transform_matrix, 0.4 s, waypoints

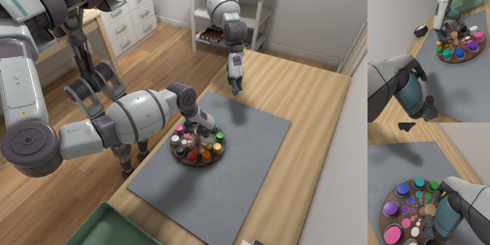R 594 -9 78, -26 -15 -95, 82 49 -30, 15, tips 23 33 133, 26 82 134, 9 56 79. L 613 285 118, 0 0 -100, -65 76 0, 28, tips 24 -25 133, 25 -91 135, 9 -55 92. Base. Camera 930 -486 846, -42 50 -76, 82 56 -8
right matrix: -0.511 0.818 -0.263 0.594 0.859 0.488 -0.154 -0.009 0.002 -0.305 -0.952 0.078; gripper: 0.015; thumb: 0.023 0.033 0.133; index: 0.026 0.082 0.134; middle: 0.009 0.056 0.079
left matrix: -0.764 -0.646 0.001 0.613 -0.646 0.764 -0.003 0.285 0.001 -0.003 -1.000 0.118; gripper: 0.028; thumb: 0.024 -0.025 0.133; index: 0.025 -0.091 0.135; middle: 0.009 -0.055 0.092
base: 0.000 0.000 0.000

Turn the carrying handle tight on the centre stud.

right matrix: 0.326 0.900 -0.291 0.590 0.946 -0.312 0.093 -0.005 -0.007 -0.305 -0.952 0.076; gripper: 0.000; thumb: 0.025 0.046 0.128; index: 0.028 0.070 0.129
left matrix: -0.765 -0.644 0.002 0.613 -0.644 0.765 -0.001 0.285 -0.001 -0.002 -1.000 0.118; gripper: 0.029; thumb: 0.024 -0.024 0.133; index: 0.024 -0.091 0.135
